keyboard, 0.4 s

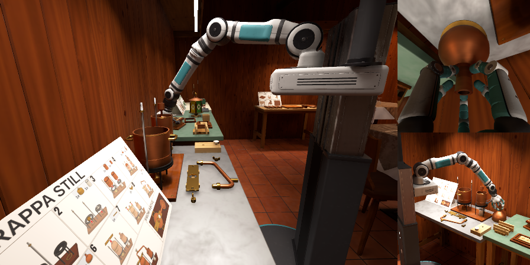R -247 287 1110, -37 91 20, -93 -34 -16, 45, tips 0 -29 147, 31 -10 146, 18 25 147, -19 26 146, -30 -10 147. Base. Camera 425, 0 26 96, 100 2 0

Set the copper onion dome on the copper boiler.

> x14 thumb 0 5 0 index -4 1 0 middle -3 -5 0 ring 4 -6 0 little 6 2 0
